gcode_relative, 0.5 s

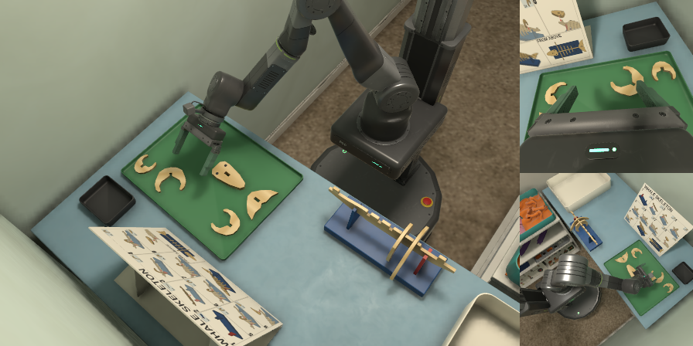R 585 -308 103, 77 1 -64, -6 -99 -9, 110. Base. Camera 951 363 1185, -36 -39 -85, -65 75 -7

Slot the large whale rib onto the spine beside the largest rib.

G91 G1 X26.6 Y-52.1 Z-33.2 A-4.8 B-1.9 C8.8 S110.0
